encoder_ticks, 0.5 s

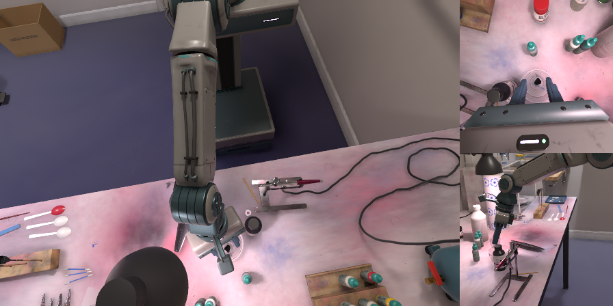R joints 14 75 4 40 9 48 -39, 823 -127 88, 32 13 -94, 34 -94 -1, 38. Torso joints 565. Camera 843 -93 697, -39 2 -92, 17 98 -5
2209,2906,2099,2506,2156,2597,1605,38,565

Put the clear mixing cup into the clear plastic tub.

2209,2961,2101,2467,2155,2582,1599,37,565
